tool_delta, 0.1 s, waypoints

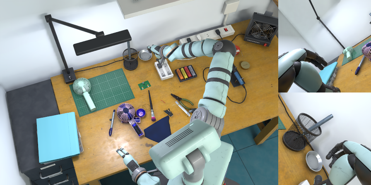R 80 1371 965, -8 99 12, -62 -15 77, 27, tips 13 13 92, 13 68 93, 5 36 62. L -57 1322 410, -32 81 49, 60 58 -55, 53, tips 13 -6 105, 17 -72 105, 3 -72 105. Camera 1460, 0 88 48, 100 0 0

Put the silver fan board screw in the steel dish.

R508447462482499512508t499494501i500505501m500500500 L500499501500500500499t500500500i500500500m500500500
